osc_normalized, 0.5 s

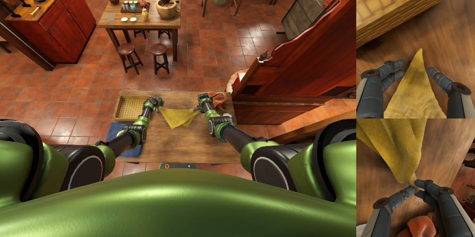R 631 -202 843, 47 4 -88, 82 34 46, 0, tips 0 -9 142, 12 6 145, -12 3 146. L 634 169 839, 10 0 -99, 82 -56 8, 47, tips 0 33 145, 12 -31 146, -12 -31 146. Base. Head 0 66. Camera 95 0 1813, 41 0 -91, 0 -100 0

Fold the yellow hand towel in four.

[0.000, 0.000, 0.000, 0.000, 0.000, 0.000, 1.00, 0.000, 0.000, 0.000, 0.000, 0.000, 0.000, 0.000, 0.000, 0.000, -0.151, -0.013, 0.226, 0.027, -0.051, -0.253, 0.26, 0.000, 0.000, 0.000, 0.000, 0.000, 0.000, 0.000, 0.000, 0.000, 0.000, 0.000, 0.000, 0.000, 0.000]
